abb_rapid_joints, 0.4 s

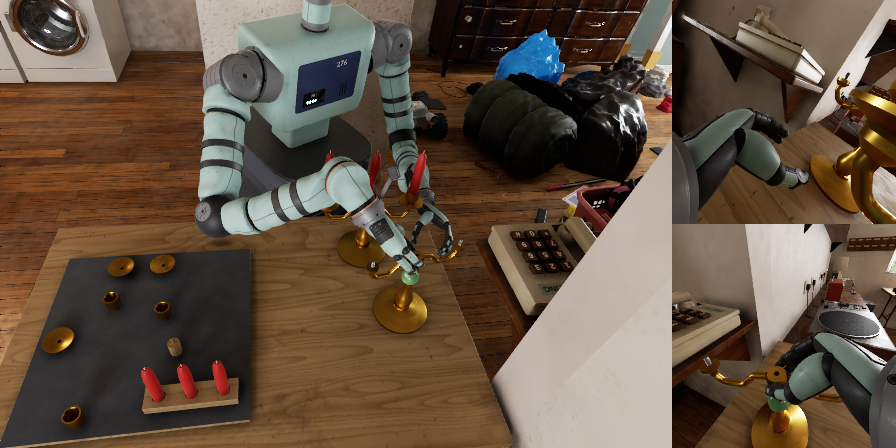R joints 44 40 -22 112 58 -90 115, 582 -144 179, 31 62 -72, 89 -46 -1, 20, tips 12 21 105, 17 54 106, 4 53 105. L joints 18 12 -32 108 -1 -45 120, 515 -3 67, 45 -84 -30, -88 -47 0, 52, tips 13 -7 105, 18 -72 105, 4 -72 105. Torso joints 257. Base. Camera 884 -623 790, -53 47 -71, 61 79 7
T_ROB_R: MoveAbsJ [44.5,40.0,-21.6,111.6,57.7,-89.6,115.1], vmax, fine, tool0;
T_ROB_R: g_MoveTo 19.7;
T_ROB_R: Set_thumb [12.1,21.1,104.7];
T_ROB_R: Set_index [17.4,54.2,105.8];
T_ROB_R: Set_middle [3.5,52.5,105.0];
T_ROB_L: MoveAbsJ [18.1,12.4,-32.2,108.2,-0.8,-44.6,119.7], vmax, fine, tool0;
T_ROB_L: g_MoveTo 52.0;
T_ROB_L: Set_thumb [12.8,-7.2,104.7];
T_ROB_L: Set_index [17.7,-71.8,105.4];
T_ROB_L: Set_middle [3.5,-71.6,105.4];
Set_torso [257.2];
Set_base [0.0,0.0,0.0];

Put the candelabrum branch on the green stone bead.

T_ROB_R: MoveAbsJ [43.6,40.3,-20.8,111.3,58.4,-87.9,114.2], vmax, fine, tool0;
T_ROB_R: g_MoveTo 4.9;
T_ROB_R: Set_thumb [15.3,44.2,97.5];
T_ROB_R: Set_index [16.7,38.1,100.2];
T_ROB_R: Set_middle [3.7,46.3,102.5];
T_ROB_L: Set_thumb [12.9,-6.9,104.7];
T_ROB_L: Set_index [17.7,-71.8,104.6];
T_ROB_L: Set_middle [3.5,-71.2,105.3];
